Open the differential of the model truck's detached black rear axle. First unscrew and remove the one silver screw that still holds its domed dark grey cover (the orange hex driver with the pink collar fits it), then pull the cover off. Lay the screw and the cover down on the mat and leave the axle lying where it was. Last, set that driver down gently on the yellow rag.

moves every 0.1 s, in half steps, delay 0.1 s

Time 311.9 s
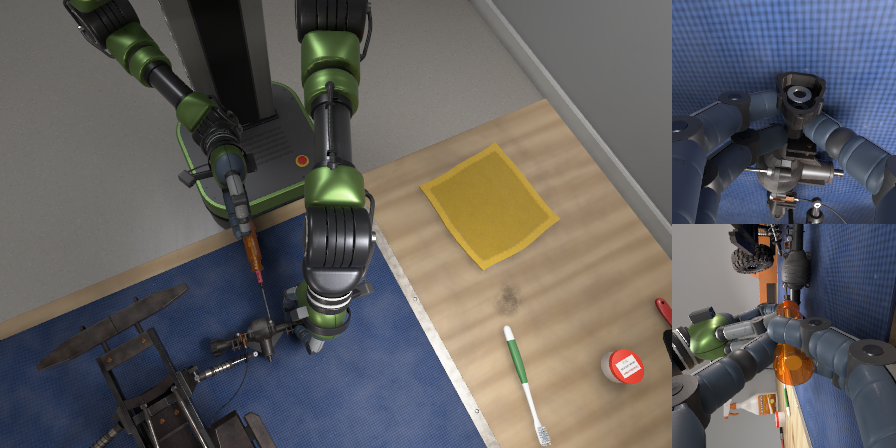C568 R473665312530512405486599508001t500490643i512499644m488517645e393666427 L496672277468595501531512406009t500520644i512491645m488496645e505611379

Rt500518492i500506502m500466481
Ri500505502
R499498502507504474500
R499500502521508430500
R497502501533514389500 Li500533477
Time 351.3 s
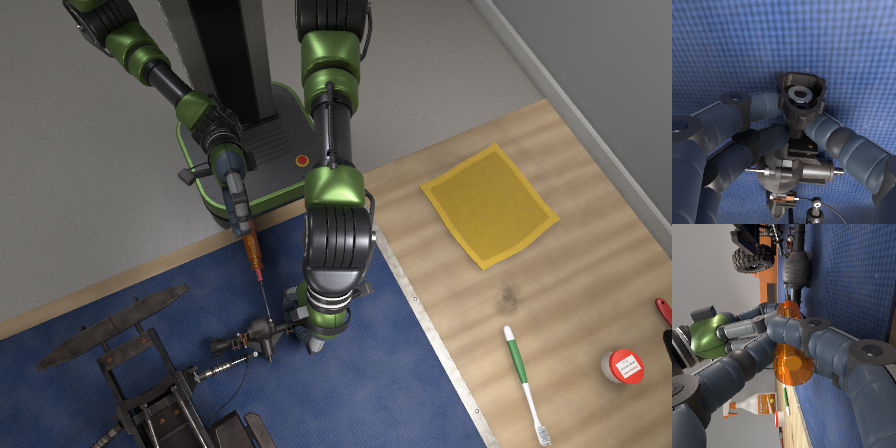C568 R473665313530512405486599508002t500490644i512500644m488517645e393666428 L496672277468595501531512406009t500520644i512492644m488497645e505611379

Ri500505502
R499498502510504467500
R497500501524510420500
R497502501537514382500
R496506500542518362500t500519491i500503502m500465480
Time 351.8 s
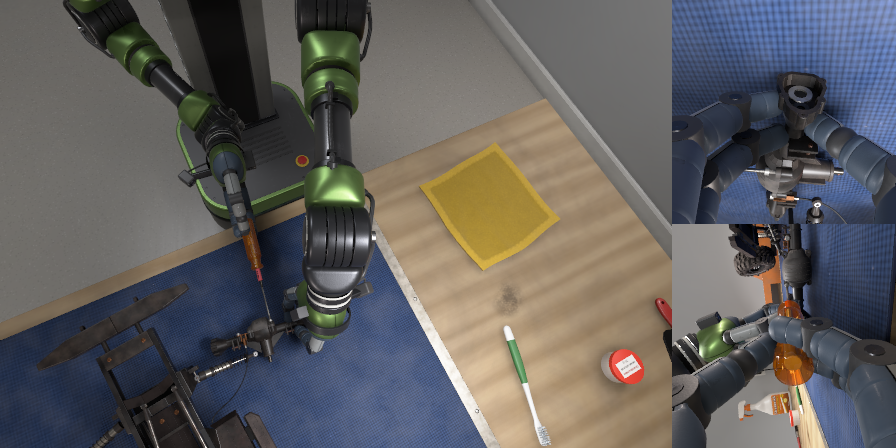C568 R473665313530512405495599511002t500490644i512500644m488517645e394666427 L496672277468595501531512406009t500520644i512492644m488497645e505611379

R497508501546518355500t500522488i500500501m500463477
R499510502547520353500t500526485i500497499m500461475
R501508503548520351500t500528482i500495497m500459473
R503508504547518353500
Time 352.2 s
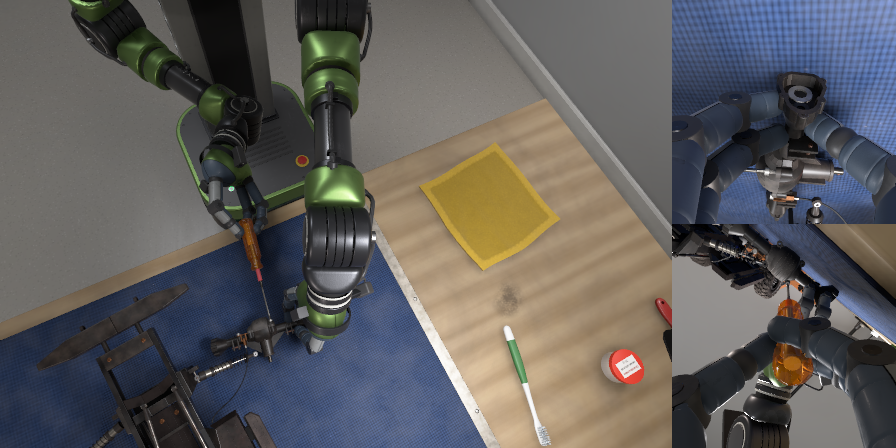C568 R472666312531511406573561531002t500489644i512499644m488517645e398667421 L496672277468595501531512406009t500520644i512492644m488497645e505611379

R504508505547518353500t500528483i500497498
R504506505547518353500
R506504505550518352500
R506502505548516351500
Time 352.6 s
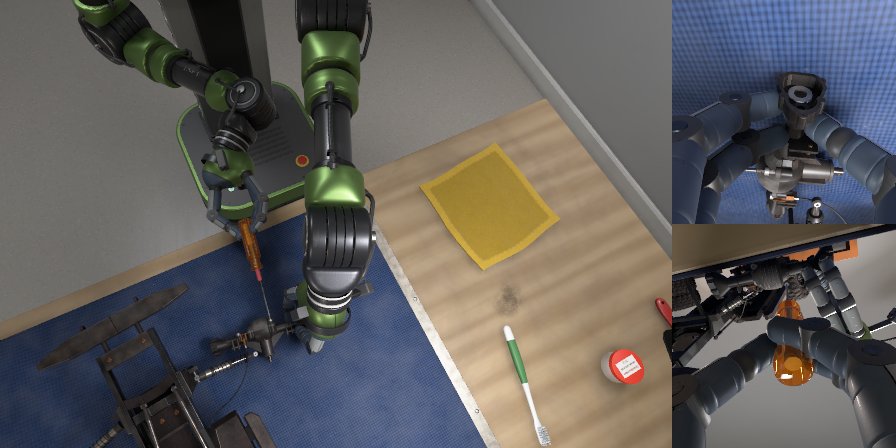C568 R472667312530510405593477527001t500490643i512499643m488517645e401667419 L496672277468595501531512406009t500520644i512492644m488497645e505611379

R506500505548516351500
R508498506547516353500
R509496505547516353500
R507494504548516351500
